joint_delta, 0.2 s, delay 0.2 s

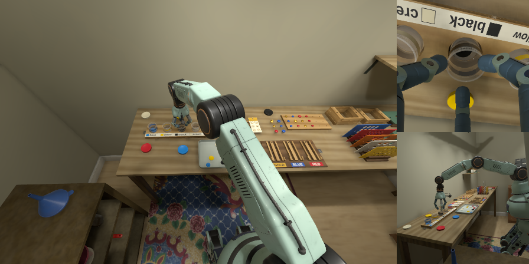R joints -19 59 50 -3 60 -46, 635 232 81, 6 2 -100, 40 92 4, 39, tips 0 -28 147, 24 13 147, -24 14 146. Torso joints 271. Base. Camera 48 202 734, 61 -7 -79, -12 -99 0

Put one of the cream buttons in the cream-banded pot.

R543391716511399305501t500500500i500500500m500500500
